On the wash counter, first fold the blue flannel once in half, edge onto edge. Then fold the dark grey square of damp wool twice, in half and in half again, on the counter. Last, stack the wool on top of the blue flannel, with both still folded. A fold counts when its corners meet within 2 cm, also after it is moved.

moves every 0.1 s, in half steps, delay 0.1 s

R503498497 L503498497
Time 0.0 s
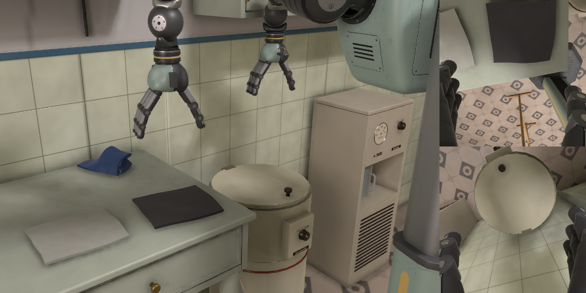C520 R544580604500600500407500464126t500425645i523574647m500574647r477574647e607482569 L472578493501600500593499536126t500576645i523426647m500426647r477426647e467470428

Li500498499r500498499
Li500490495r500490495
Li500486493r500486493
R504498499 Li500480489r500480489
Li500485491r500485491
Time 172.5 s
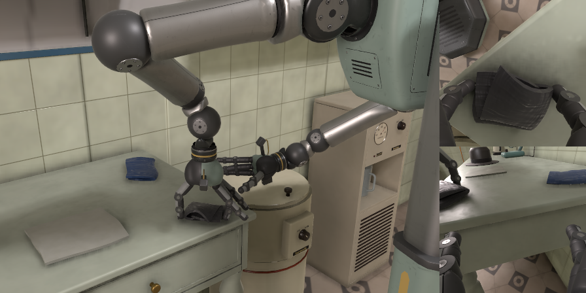C520 R509636545410517459459500591126t500425645i523601631m500574647r477603629e634574553 L491633487500600500400500506093t500557645i523401632m500446646r477398629e460523431

Lt500498500i500497497m500506500
Lt500492501i500499499m500516500r500504503
Lt500486501i500503502m500524499r500506505
Lt500488500i500505504m500516499r500506505
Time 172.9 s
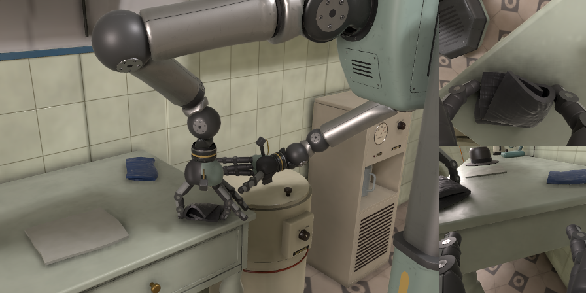C520 R509636545410517459459500591126t500425645i523601631m500574647r477603629e634574553 L491633487500600500400500506075t500552645i523403634m500459646r477401631e460523431

Li500506504r500506505
Lt500494499i500503502m500503500r500506505
Lm500501500r500507505
Lt500496500i500495497r500507504
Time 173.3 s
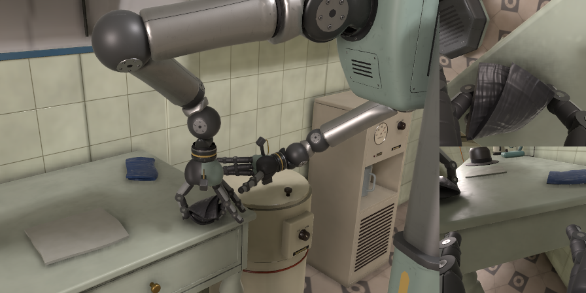C520 R509636545410518459459500591126t500425645i523601631m500574647r477603629e634574553 L491633487500600500400500506059t500543645i523412641m500467646r477408637e460523431

Lt500496500i500493495m500501500r500503502
Li500492494r500498499
Li500492494r500495497
Lt500498500i500493494r500495496
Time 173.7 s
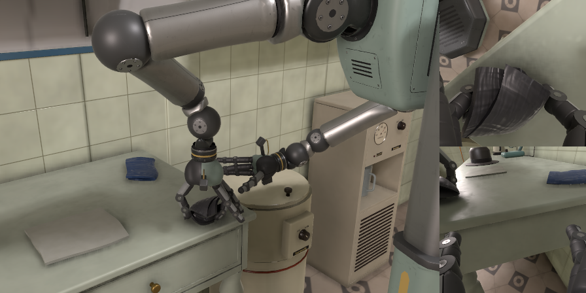C520 R509636545410517459459500591126t500425645i523601631m500574647r477603629e634574553 L491633487500600500400500506056t500541645i523407637m500467646r477409638e460523431

Li500493495r500495496
Li500495496r500495496
Lr500496497
Li500497498r500497498
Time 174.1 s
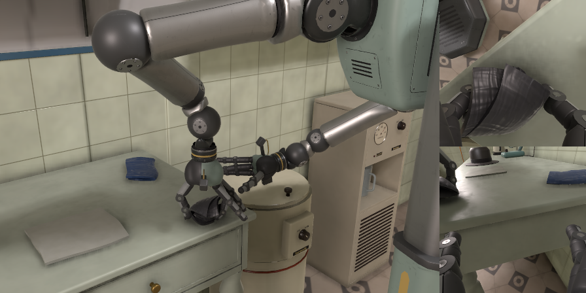C520 R509636545410518459459500591126t500425645i523601631m500574647r477603629e634574553 L491633487500600500400500506055t500540645i523402633m500467646r477404634e460523431

Lm500500501r500497498
Li500499499
hold
Li500498498m500501500
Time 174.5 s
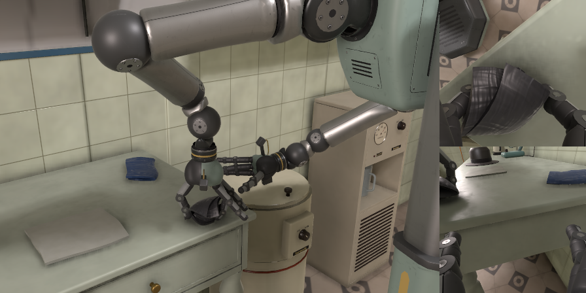C520 R509636545410518459459500591126t500425645i523601631m500574647r477603629e634574553 L491633487500600500400500506056t500540645i523401633m500467647r477400632e460523431

hold
Lt500502501i500496497m500498501r500500499
Lt500513502m500484502r500499499
Lt500523501m500470501r500497498
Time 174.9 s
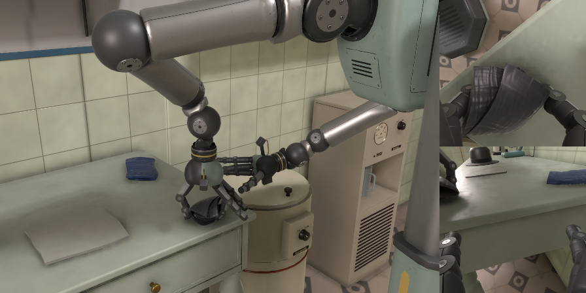C520 R509636545410518459459500591126t500425645i523601631m500574647r477603629e634574553 L491633487500600500400500506062t500543646i523399631m500463648r477400631e460523431

Lt500525500i500498498m500468499
Lm500471497r500499499
Lt500514498m500486497
Lt500509498m500496499r500498498
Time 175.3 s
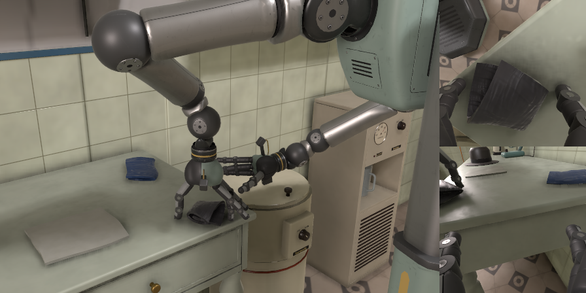C520 R509636545410518459459500591126t500425645i523601631m500574647r477603629e634574553 L491633487500600500400500506119t500567646i523398629m500429647r477400631e460523431

Lm500501500
Ri500503497 Lt500502499
hold
Lm500501500
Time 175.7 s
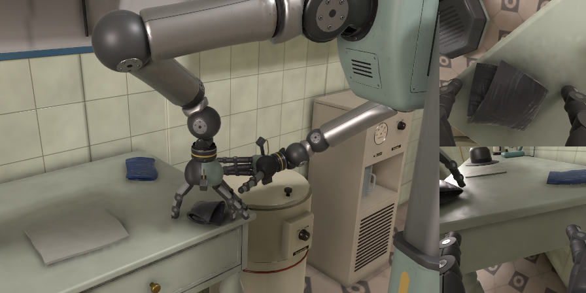C520 R509636545410517459459500591126t500425645i523601631m500574647r477603629e634574553 L491633487500600500400500506123t500571645i523398629m500430646r477399631e460523431

hold
hold
hold
hold
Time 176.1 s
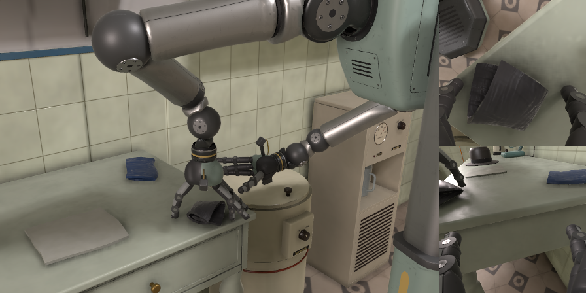C520 R509636545410518459459500591126t500425645i523601631m500574647r477603629e634574553 L491633487500600500400500506122t500571645i523398629m500431646r477399631e460523431

hold
hold
hold
hold
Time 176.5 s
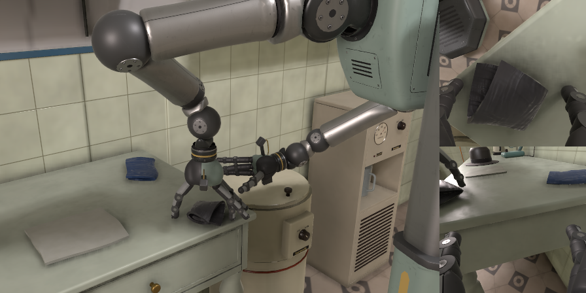C520 R509636545410518459459500591126t500425645i523601631m500574647r477603629e634574553 L491633487500600500400500506122t500571645i523398629m500431646r477399631e460523431

hold
hold
L503494500
L503488500
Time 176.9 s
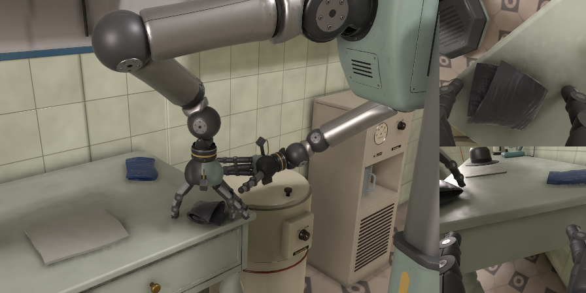C520 R509636545410518459459500591126t500425645i523601631m500574647r477603629e634574553 L491632487500600500400500506122t500571645i523398629m500431646r477399631e460523431

L502480499
L503470497
L502460499
L503454500
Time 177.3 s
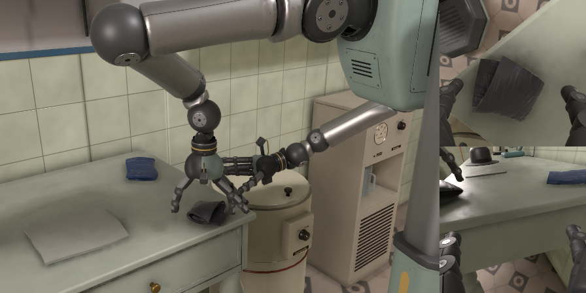C520 R509636545410517459459500591126t500425645i523601631m500574647r477603629e634574553 L491626487500600500400500506122t500571645i523398629m500431646r477399631e460519431

L502450499
L502460499
L503482497
hold
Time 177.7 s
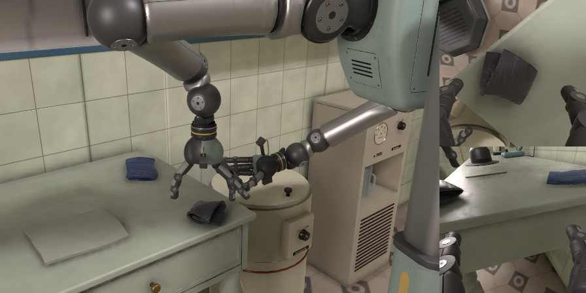C520 R510636545410517459459500591126t500425645i523601631m500574647r477603629e634574553 L491619487500600500400500506122t500571645i523398629m500431646r477399631e460514430

hold
hold
hold
L503498500
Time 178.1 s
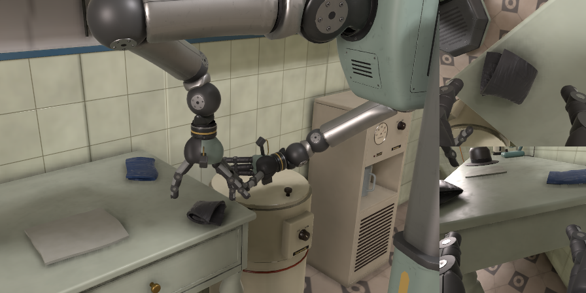C520 R509636545410518459459500591126t500425645i523601631m500574647r477603629e634574553 L491619487500600499400500506122t500571645i523398629m500431646r477399631e460514430

L504498502
hold
hold
hold
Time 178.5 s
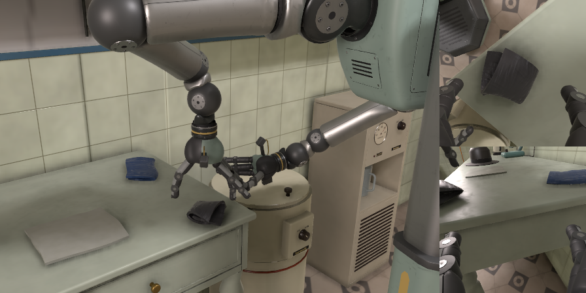C520 R509636545410517459459500591126t500425645i523601631m500574647r477603629e634574553 L491619487500600499400500506122t500571645i523398629m500431646r477399631e460514430

R523502462500504503500
R544506425498510507500
R552506407498510507500
R548504408498508507500e562532465
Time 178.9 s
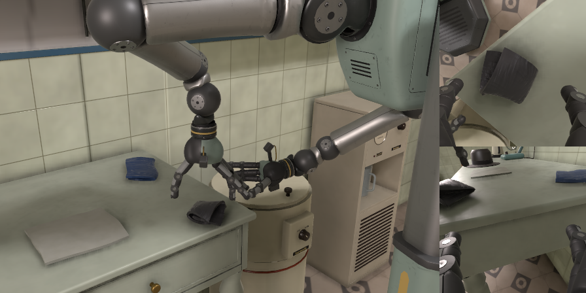C520 R516638533408514464463499593126t500425645i523601631m500574647r477603629e646580548 L491619487500600499400500506122t500571645i523398629m500431646r477399631e460514430

R543506410498506504500e552526465
R542508408498506504500e547524462
R542506411498504504500
R544508407498504504500
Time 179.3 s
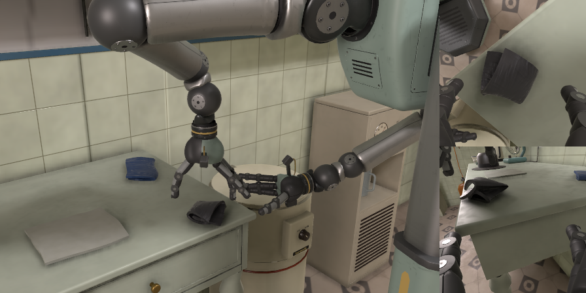C520 R524639515406512468467499595126t500425645i523601631m500574647r477603629e654584542 L491619487500600499400500506122t500571645i523398629m500431646r477399631e460514430

R541506409498506504500
R536504413498504504500
R524502445
hold
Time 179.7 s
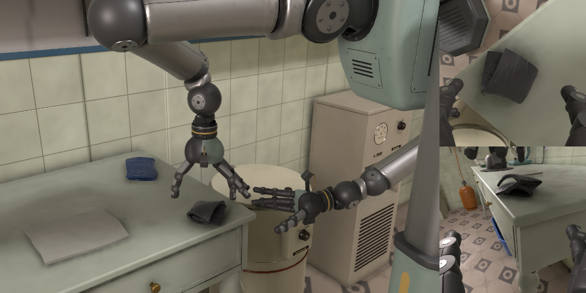C520 R533640496405509471471500596126t500425645i523601631m500574647r477603629e664590531 L492619487500600500400500506122t500571645i523398629m500431646r477399631e460514430

hold
hold
hold
R503498497 L503498497
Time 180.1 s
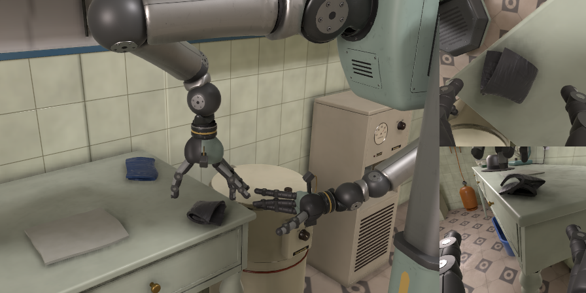C520 R532640497405509471470500596126t500425645i523601631m500574647r477603629e663590531 L491619487500600499400500506122t500571645i523398629m500431646r477399631e460515430

hold
R503500497
hold
hold
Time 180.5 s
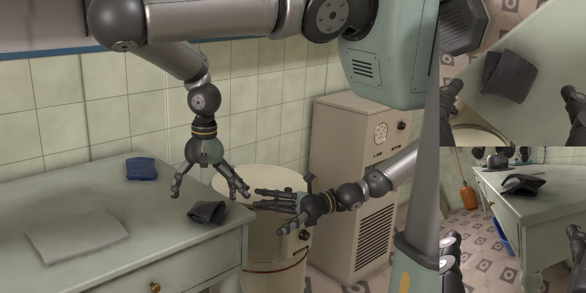C520 R532640496405509470470500595126t500425645i523601631m500574647r477603629e664590531 L491619487500600499400500506122t500571645i523398629m500431646r477399631e460514430

hold
R503494500500500506500 L493500485509510498500
R504490499496502511500 L481500472517522496500
R503488497496502511500 L476498466520528496500
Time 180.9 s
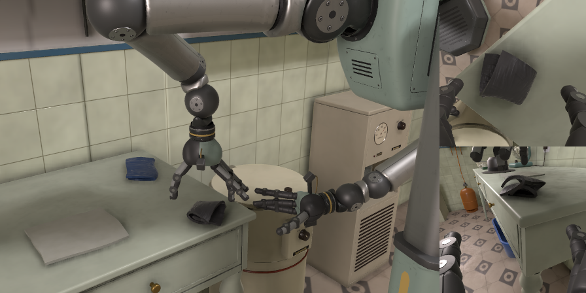C520 R533639496404505471471500596126t500425645i523601630m500574647r477603629e663590530 L489620485502600505401501513122t500571645i523398629m500431646r477399631e461503427

R503488497496500511500 L475498468520528496500
R503488500496500511500 L478500474520528496500
R503490500496500511500 L480502477520528496500
R502490499496500511500 L483506478520526493500
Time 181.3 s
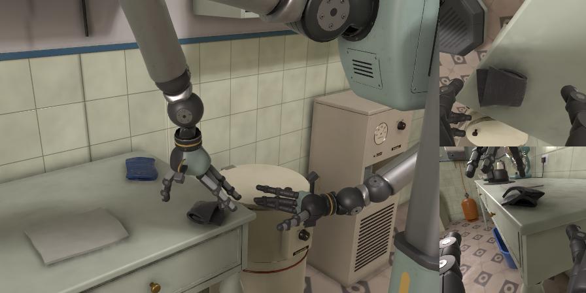C520 R533637496404498471471500596126t500425645i523601630m500574647r477603629e663591528 L485620480507598517405501532122t500571645i523398629m500431646r477399631e464489425

R502488499496500511500e489502496 L486512478522526492500
L489524481522524489500
R502496499500500503500 L490536485522524489500
L491548487522524489500
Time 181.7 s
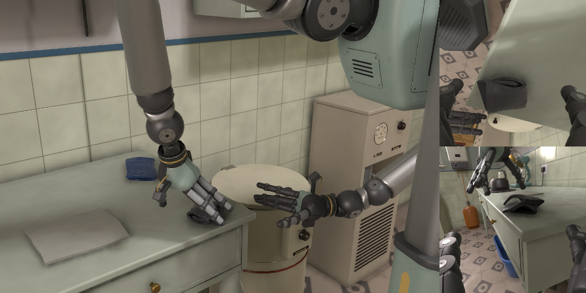C520 R533635496405491471471500596126t500425645i523601630m500574647r477603629e662591527 L482624476518593531413501549122t500571645i523398629m500431646r477399631e465485424

L494548487519522489500
R503500500 L499530493510514494500
hold
L504498499501500502500
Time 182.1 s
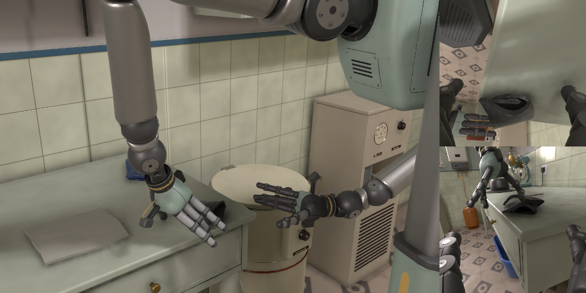C520 R532636496405491471471500596126t500425645i523601630m500574647r477603629e662591527 L481632474529588538420500560122t500571645i523398629m500431646r477399631e463495424

hold
R502498499i500502498
hold
hold
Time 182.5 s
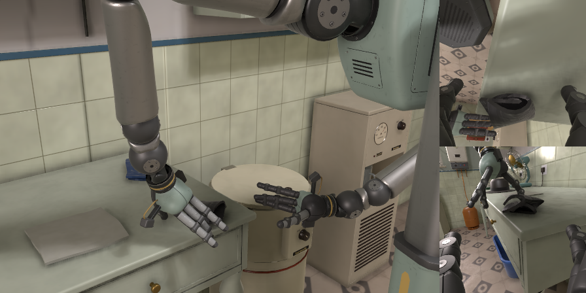C520 R533635496405491471471500596126t500425645i523601630m500574647r477603629e662591527 L481632474528588538420500560122t500571645i523398629m500431646r477399631e463495424

R500498500
R500498500 L502498499
hold
hold
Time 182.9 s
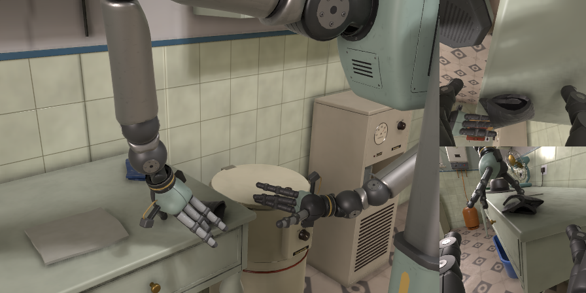C520 R532635496405491471471500596126t500425645i523601631m500574647r477603629e661591527 L481632474528588538420500560122t500571645i523398629m500431646r477399631e463495424

hold
R493486519504502486500
R483472538508504472500 L501498502
R477468547511506467500 L500492506
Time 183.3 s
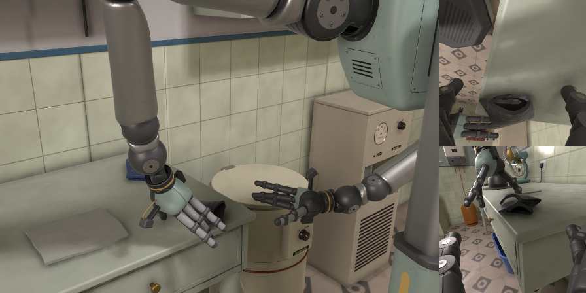C520 R530633501404502472472500596126t500425645i523601631m500574647r477603629e664589532 L481632474528588538420500560122t500571645i523398629m500431646r477399631e463495424

R476474542511506467500 L498486510
R473478542511506467500e485478547 L498484510
R469484540511506467500e472478548 L498486510
R466486540509504468500 L496488511
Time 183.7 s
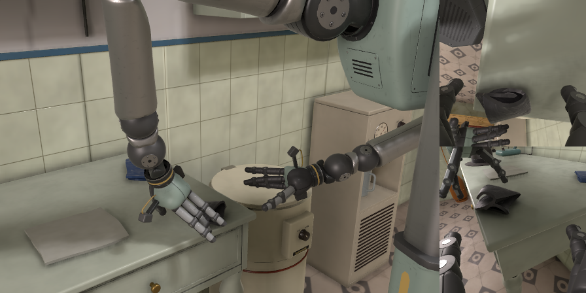C520 R524629510406528478477499597126t500425645i523601631m500574647r477603629e661584542 L480630477528588538420500560122t500571645i523398629m500431646r477399631e463493424

R464488541509504468500 L498490513
R462492541511506467500 L498492513
R456496538511506467500 L498494513
R445502540509506468500 L499496514
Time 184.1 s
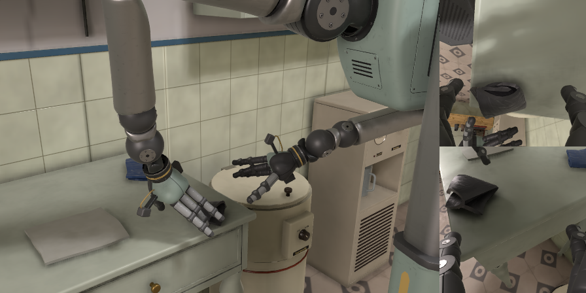C520 R515628519415551484480497598126t500425645i523601631m500574647r477603629e649580549 L479628480528588538420500560122t500571645i523398629m500431646r477399631e464493424

R434510536508506469500e397472515 L503498516
R434516515506504476500e397476500 L504498517
R444520493505502485500e416488483 L503498516
R467514489503502492500 L507496515
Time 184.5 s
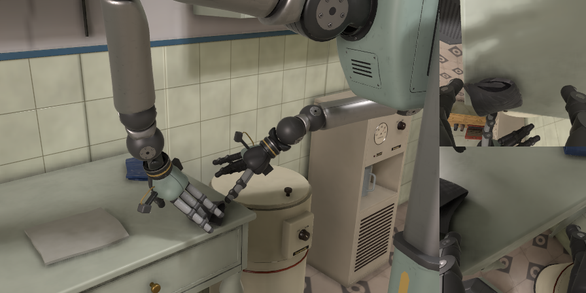C520 R501632523425566489482496598126t500425645i523601631m500574647r477603629e629576549 L478628483528588538420500560122t500571645i523398629m500431646r477399631e463494424

L509496513
R504498499500500500500 L509496513
L509498513
L507498515
